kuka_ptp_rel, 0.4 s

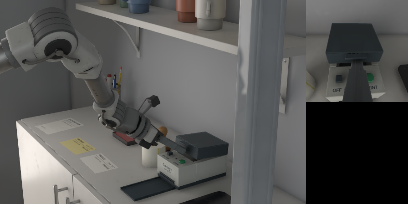R joints 117 62 38 99 32 -39 127, -2 -696 956, -12 -81 -57, -99 14 0, 0. Torso joints 377. Camera -1090 57 1532, 81 -49 -31, -52 -85 -1

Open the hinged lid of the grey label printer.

PTP_REL {A1 -2.21, A2 -4.45, A3 -1.47, A4 -4.17, A5 7.71, A6 5.33, A7 -4.85}
